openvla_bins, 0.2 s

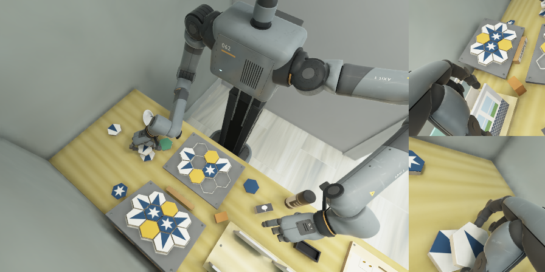R -295 57 956, -3 46 89, -100 -1 -4, 41, tips 16 6 120, 27 83 116, 6 44 66, -13 40 59. L 242 287 624, -8 45 89, 97 -17 18, 53, tips 17 0 124, 28 -94 125, 6 -44 75, -13 -40 67. Base. Camera 1845, 3 -46 -89

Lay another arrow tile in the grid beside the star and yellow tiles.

161 143 119 128 124 122 69 128 128 128 128 128 128 128 129 127 128 129 127 128 128 128 128 128 128 139 128 128 128 128 128 128 128 128 128 128 128 128 128 128 128
